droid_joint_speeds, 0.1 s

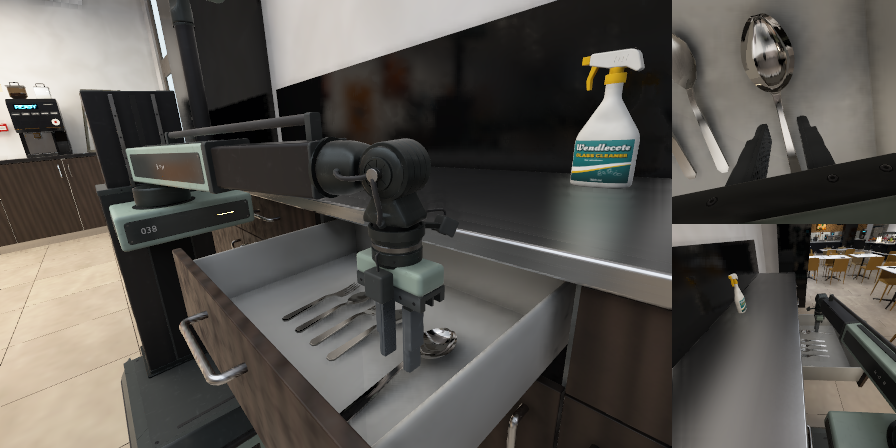R joints -11 244 0 -90 -79, 801 142 43, 0 0 -100, 100 0 0, 33. Torso joints 484. Camera 1064 -141 350, -78 56 -28, 60 79 -8

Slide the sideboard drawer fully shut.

[0.00, 0.006, 0.00, 0.00, 0.00, 0.70, 0.027]
